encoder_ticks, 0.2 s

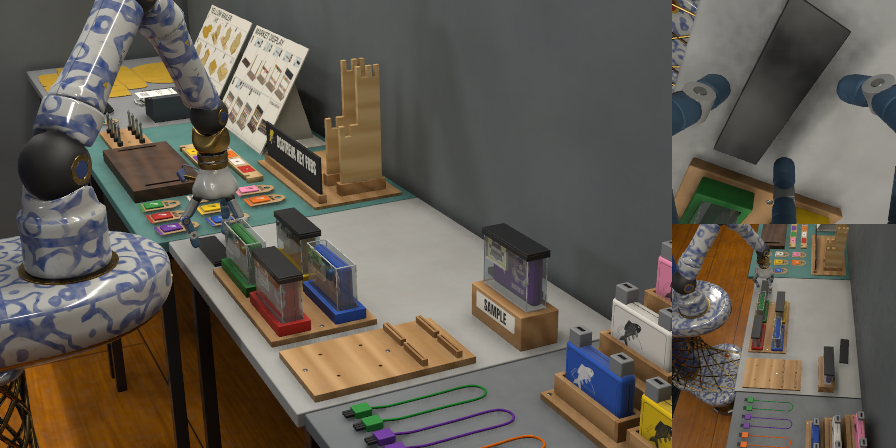R joints -42 38 -3 113 3 29 37, 388 273 34, 0 0 -100, 100 0 0, 80, tips 0 -48 146, 41 24 147, -41 24 147. Torso joints 548. Base. Camera -115 -1612 780, 35 87 -35, 92 -39 -4
1569,2485,2016,3328,2083,2381,2472,80,0,-48,146,41,24,147,-41,24,147,548,0,0,2048

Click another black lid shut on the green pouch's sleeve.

1573,2502,2020,3326,2085,2366,2468,80,0,-48,146,41,24,147,-42,24,147,548,0,0,2048
